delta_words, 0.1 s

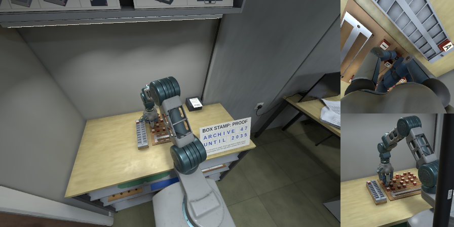R -137 710 587, 0 100 0, -24 0 97, 13, tips 0 -16 157, -23 0 97, 0 16 158, 15 0 129. Base. Camera 753, 0 71 70, 100 0 0

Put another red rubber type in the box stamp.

R left 1 up 24 cw 2 tipright 1 close 13t500505498i499500502m500492496r503500497 B500500500
